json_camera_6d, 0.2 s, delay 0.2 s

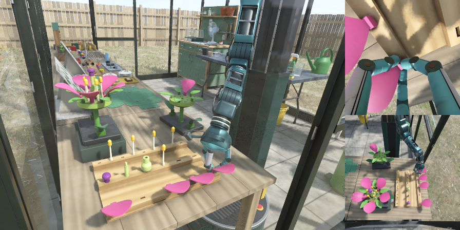R 137 182 727, -4 91 41, 54 -33 78, 7, tips 0 -15 152, 4 3 147, -14 8 151. Base. Camera 509, 4 -91 -41
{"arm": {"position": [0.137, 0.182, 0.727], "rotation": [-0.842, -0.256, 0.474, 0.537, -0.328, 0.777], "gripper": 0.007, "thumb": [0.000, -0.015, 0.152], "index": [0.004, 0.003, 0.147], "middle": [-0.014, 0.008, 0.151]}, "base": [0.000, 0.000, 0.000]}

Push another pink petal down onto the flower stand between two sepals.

{"arm": {"position": [0.136, 0.137, 0.715], "rotation": [-0.833, -0.257, 0.489, 0.551, -0.318, 0.772], "gripper": 0.000, "thumb": [0.000, -0.005, 0.147], "index": [0.002, 0.001, 0.144], "middle": [-0.002, 0.001, 0.145]}, "base": [0.000, 0.000, 0.000]}
